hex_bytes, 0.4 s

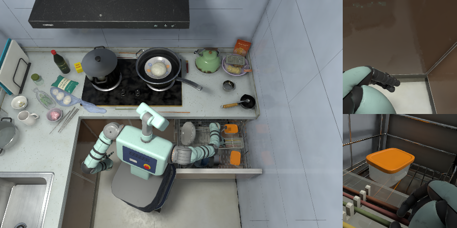R 464 1889 604, 53 85 2, 1 2 -100, 4, tips 15 27 90, 15 51 92, 5 37 57. L -538 1959 528, 23 61 76, 83 -54 18, 81, tips 13 10 103, 18 -89 104, 3 -89 105. Base. Camera 2390, 0 91 42, 100 0 0

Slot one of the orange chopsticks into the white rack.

8207FF7C7800800800EE88008008007FA80C8008007FE81E800800800800800800000800800800800800800800800800800800800
